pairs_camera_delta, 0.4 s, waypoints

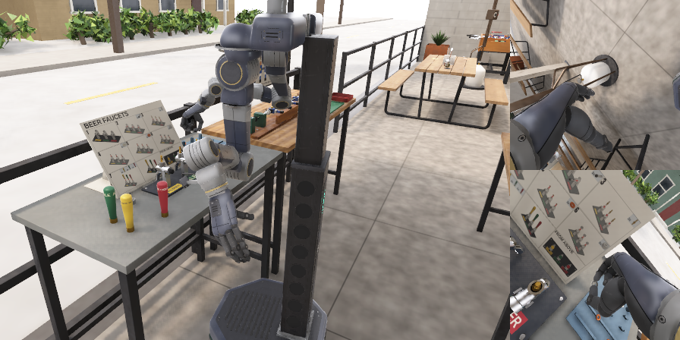R -284 -170 1675, 0 91 41, -99 -7 14, 3, tips 18 33 107, 18 58 108, 6 45 65, -10 42 58, -22 41 52. L -26 169 934, 67 54 51, 22 -80 56, 96, tips 15 12 123, 21 -106 124, 4 -106 125, -13 -107 122, -28 -104 102. Base. Camera 682, 3 -91 -42

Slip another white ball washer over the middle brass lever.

R: position x=-14 y=+50 z=-154 rotation rx=-0.1 ry=+0.0 rz=-0.1 grip=-3 thumb thumb_x=+0 thumb_y=+2 thumb_z=-2 index index_x=+1 index_y=-4 index_z=-2 middle middle_x=+0 middle_y=+0 middle_z=+0 ring ring_x=+0 ring_y=+0 ring_z=+0 little little_x=+1 little_y=-1 little_z=+1 | L: position x=+0 y=+0 z=+0 | base forward=+0 left=+0 turn_left=+0.0
